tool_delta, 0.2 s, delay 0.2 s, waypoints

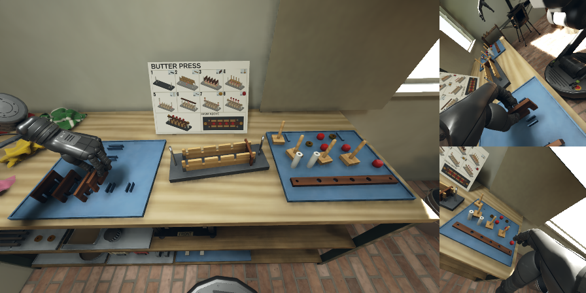R 462 238 172, 0 100 0, 10 0 100, 96, tips 15 -12 123, 21 106 124, 4 106 125, -13 107 122, -28 104 102. L -366 390 286, 0 100 0, -100 0 -2, 3, tips 15 -38 124, 24 -56 125, 7 -56 125, -9 -40 59, -21 -40 53. Base. Head 6 37. Camera 498, -1 71 70, 100 1 0

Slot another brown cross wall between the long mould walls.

R499500500 L481430430501501500497t502485495i499506498m500507497r500499498l500498497 B500500500 E499501
